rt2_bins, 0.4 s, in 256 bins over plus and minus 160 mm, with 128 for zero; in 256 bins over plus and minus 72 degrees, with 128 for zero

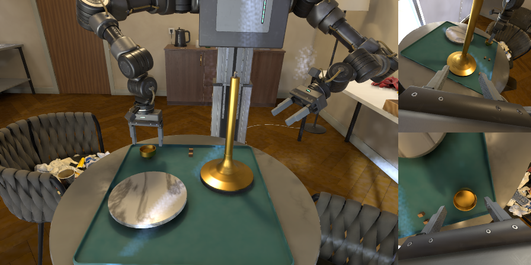R 444 -343 819, 0 0 -100, -6 -100 0, 88. L 486 111 956, 27 -79 -55, -95 -32 0, 70. Base. Camera 1194 -124 1250, -89 -4 -46, -5 100 2

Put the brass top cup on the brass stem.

0 130 128 102 128 127 128 128 128 128 128 128 128 128 94 128 128 128
